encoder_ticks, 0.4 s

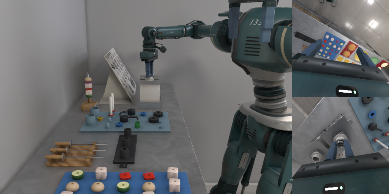R joints 115 94 -116 110 -92 90 -123, 342 -475 1046, -1 -1 -100, 66 76 -1, 23. L joints 149 67 -116 106 119 -112 39, 351 348 1294, 0 0 -100, 0 100 0, 110. Torso joints 491. Base. Camera 763 942 1341, -26 -93 -27, -96 27 0
3356,3119,728,3303,997,3073,654,23,3746,2812,727,3250,3406,772,2496,110,491,0,0,2048

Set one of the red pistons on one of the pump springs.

3357,3118,731,3301,999,3076,653,40,3746,2812,727,3250,3406,772,2496,110,491,0,0,2048
